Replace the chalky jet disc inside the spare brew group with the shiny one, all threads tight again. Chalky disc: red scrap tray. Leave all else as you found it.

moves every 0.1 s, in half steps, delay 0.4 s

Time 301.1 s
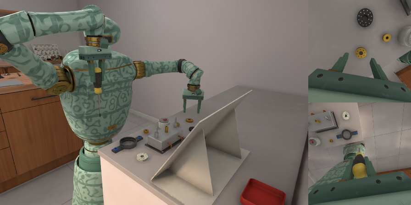C518 R445537431500600500435500424029e388497390 L555594497500600500401500514065e550538569

L498528502
hold
L498504500
hold
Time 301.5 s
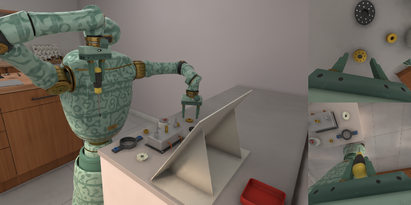C518 R445537431500600500435500424029e388497390 L554604498500600501401500515065e550542569

L500500500498500500493
hold
L500498502500500500493
hold
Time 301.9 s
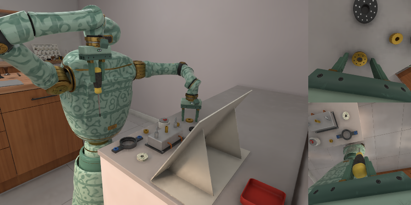C518 R445537431500600500435500424029e388497390 L554608498500600500401500514065e550543569

L500498500500500500493
hold
L498500500500500500493
hold
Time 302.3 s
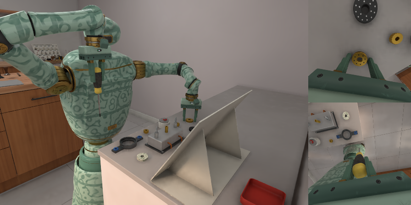C518 R445537431500600500435500424029e388497390 L554608498500600500401500515051e550543569

L498500500500500500493
hold
hold
hold
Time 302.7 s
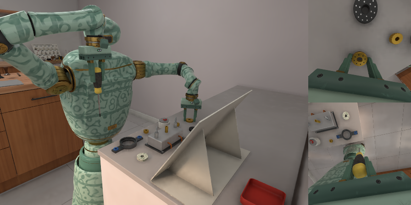C518 R445537431500600500435500424029e388497390 L554608498500600500401500515043e550543569

L500478500
L500450502
L498420502
L498400500
L498394498e499456494
L495398492e501452488
L483418474
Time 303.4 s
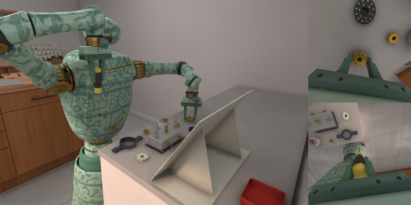C518 R445537431500600500435500424029e388497390 L554603498500600500401500515043e550542570

L469446453
L454472430
L445490415
L440498410
